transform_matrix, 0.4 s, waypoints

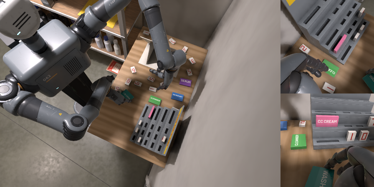R 307 176 34, 4 49 -87, 99 -16 -5, 50, tips 16 1 124, 28 91 126, 6 44 66, -13 41 58. L 414 338 235, -64 -19 -74, -77 16 62, 96, tips 17 13 122, 29 -106 123, 6 -107 125, -18 -107 121. Base. Camera 614 0 1145, -21 22 -95, 72 69 0
right matrix: 0.162 0.986 0.039 0.307 0.856 -0.160 0.491 0.176 0.491 -0.046 -0.870 0.034; gripper: 0.050; thumb: 0.016 0.001 0.124; index: 0.028 0.091 0.126; middle: 0.006 0.044 0.066; ring: -0.013 0.041 0.058
left matrix: -0.001 -0.768 -0.641 0.414 -0.970 0.157 -0.187 0.338 0.245 0.621 -0.744 0.235; gripper: 0.096; thumb: 0.017 0.013 0.122; index: 0.029 -0.106 0.123; middle: 0.006 -0.107 0.125; ring: -0.018 -0.107 0.121
base: 0.000 0.000 0.000

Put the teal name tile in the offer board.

right matrix: 0.069 0.998 0.002 0.328 0.907 -0.064 0.416 0.181 0.415 -0.027 -0.909 0.080; gripper: 0.035; thumb: 0.018 0.018 0.125; index: 0.026 0.075 0.126; middle: 0.006 0.045 0.064; ring: -0.013 0.042 0.057
